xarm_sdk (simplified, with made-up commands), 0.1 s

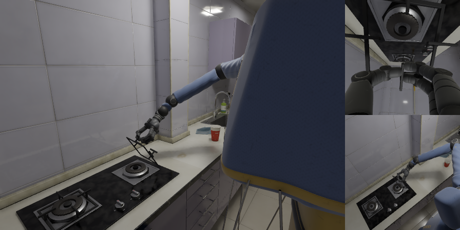R 744 -226 195, 20 79 -58, -97 25 1, 0, tips 0 -12 158, 15 10 160, -15 10 160. Base. Camera 71 657 637, 43 -87 -25, -90 -44 -1
arm.set_servo_cartesian([743.7, -225.8, 195.3, 179.5, 54.6, -105.1])
arm.set_gripper_position(0)
arm.move_thumb(0.0, -12.2, 157.8)
arm.move_index(15.2, 10.4, 159.6)
arm.move_middle(-15.2, 9.8, 159.6)
base.move(0.0, 0.0, 0.0)

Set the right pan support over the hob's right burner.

arm.set_servo_cartesian([753.4, -210.4, 180.2, 179.4, 54.2, -102.7])
arm.move_thumb(0.0, 2.0, 149.6)
arm.move_index(15.2, -2.5, 151.5)
arm.move_middle(-15.2, -2.1, 152.7)
